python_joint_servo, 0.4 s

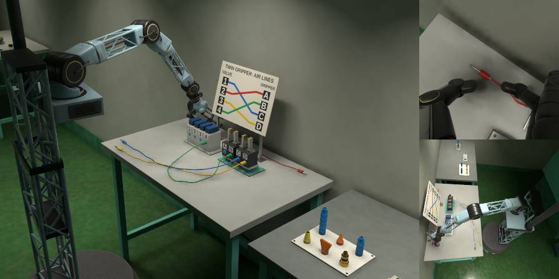R joints -23 77 -6 68 27 11 50, 920 315 43, 39 16 -91, 59 -80 12, 46, tips 0 -36 158, 30 122 159, 0 33 160, -30 125 157. Torso joints 751. Base. Camera -447 -1943 1116, 48 77 -41, 85 -53 0
arm.servo_j([-0.399, 1.339, -0.097, 1.186, 0.469, 0.198, 0.866])
arm.gripper.move(0.046)
arm.move_thumb(0.000, -0.036, 0.158)
arm.move_index(0.030, 0.122, 0.159)
arm.move_middle(0.000, 0.033, 0.160)
arm.move_ring(-0.030, 0.125, 0.157)
torso.move(0.751)
base.move(0.000, 0.000, 0.000)

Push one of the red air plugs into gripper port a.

arm.servo_j([-0.485, 1.400, -0.252, 1.068, 0.477, 0.346, 1.053])
arm.move_index(0.030, 0.126, 0.156)
